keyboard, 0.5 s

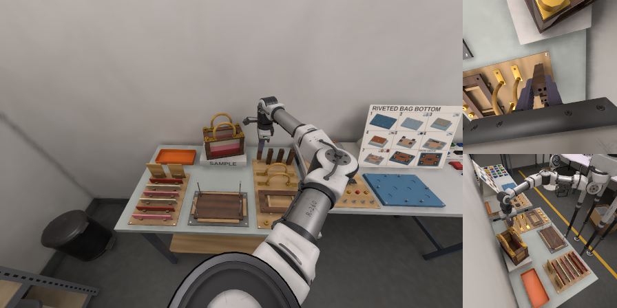R 148 540 608, 0 100 1, 3 -1 100, 22. Base. Camera 665, 0 70 72, 100 0 0

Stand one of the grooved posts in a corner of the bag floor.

> a48 r71 s51 x21
